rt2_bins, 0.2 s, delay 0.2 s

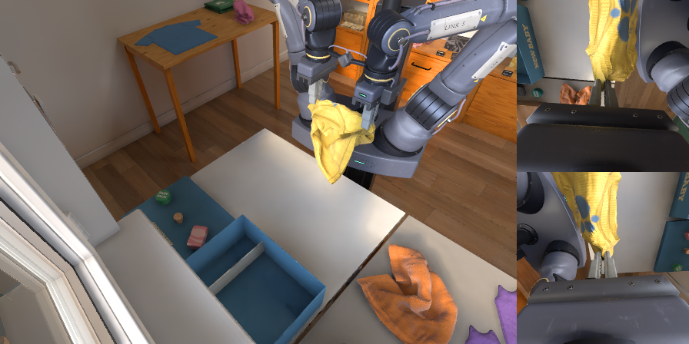R 282 -81 324, 0 -1 -100, 97 -22 0, 5. L 321 84 325, 0 0 -100, -97 23 0, 5. Base. Camera 977 216 814, -55 -41 -72, -54 84 -6

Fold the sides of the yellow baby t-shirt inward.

0 128 128 128 128 128 128 150 128 128 128 128 128 128 248 128 128 128
